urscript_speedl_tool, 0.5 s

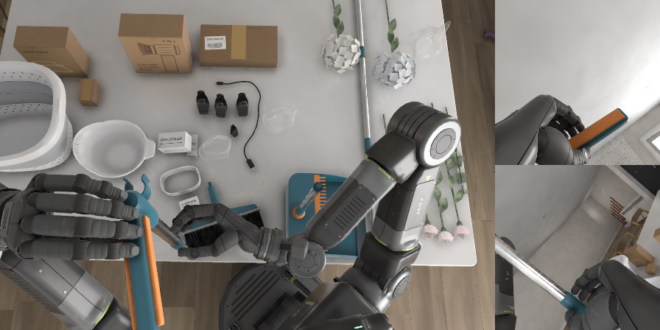R -107 717 72, -92 -7 -39, -38 -8 92, 24, tips 16 29 123, 21 68 125, 4 67 124, -13 68 122, -27 68 109. L -110 397 38, 99 7 -7, -6 99 10, 21, tips 15 -27 125, 21 -63 125, 4 -62 125, -12 -64 121, -28 -61 109. Camera 2171, 1 96 28, 100 -1 0

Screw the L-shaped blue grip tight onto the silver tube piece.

speedl(in_tool([0.000, 0.001, 0.001, 0.00, 0.00, 0.00]), a=5) # right
rq_move(144) # right
set_thumb([0.000, -0.015, 0.002]) # right
set_index([0.000, 0.012, 0.000]) # right
set_middle([0.000, 0.012, 0.002]) # right
set_ring([0.000, 0.011, 0.000]) # right
set_little([-0.002, 0.012, 0.000]) # right
speedl(in_tool([-0.003, 0.002, 0.007, -0.03, -0.24, -0.02]), a=5) # left
rq_move(240) # left
set_thumb([0.000, 0.000, 0.000]) # left
set_index([0.000, 0.000, 0.000]) # left
set_middle([0.000, 0.000, 0.000]) # left
set_ring([0.000, 0.000, 0.000]) # left
set_little([0.000, 0.000, 0.000]) # left
